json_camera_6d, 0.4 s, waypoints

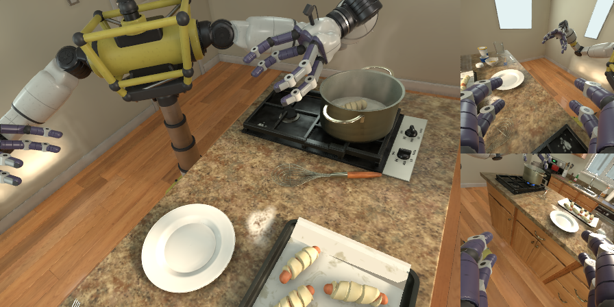R -619 4 888, 94 28 21, 8 40 -91, 202, tips 29 -117 235, 29 116 235, -29 116 235, -29 -116 235. L 115 -229 842, -80 60 9, -39 -62 68, 167, tips 29 99 235, 29 -94 235, -29 -94 235, -29 94 235. Camera 722, -16 -72 -68
{"right": {"position": [-0.619, 0.004, 0.888], "rotation": [0.338, -0.872, -0.355, 0.083, 0.404, -0.911], "gripper": 0.202, "thumb": [0.029, -0.117, 0.235], "index": [0.029, 0.116, 0.235], "middle": [-0.029, 0.116, 0.235], "ring": [-0.029, -0.116, 0.235]}, "left": {"position": [0.115, -0.229, 0.842], "rotation": [-0.462, -0.512, -0.724, -0.389, -0.617, 0.684], "gripper": 0.167, "thumb": [0.029, 0.099, 0.235], "index": [0.029, -0.094, 0.235], "middle": [-0.029, -0.094, 0.235], "ring": [-0.029, 0.094, 0.235]}}

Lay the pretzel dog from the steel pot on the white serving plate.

{"right": {"position": [-0.619, 0.004, 0.888], "rotation": [0.337, -0.872, -0.355, 0.082, 0.403, -0.912], "gripper": 0.202, "thumb": [0.029, -0.117, 0.235], "index": [0.029, 0.116, 0.235], "middle": [-0.029, 0.116, 0.235], "ring": [-0.029, -0.116, 0.235]}, "left": {"position": [0.123, -0.228, 0.828], "rotation": [-0.438, -0.472, -0.765, -0.414, -0.650, 0.638], "gripper": 0.139, "thumb": [0.029, 0.086, 0.235], "index": [0.029, -0.076, 0.235], "middle": [-0.029, -0.076, 0.235], "ring": [-0.029, 0.076, 0.235]}}
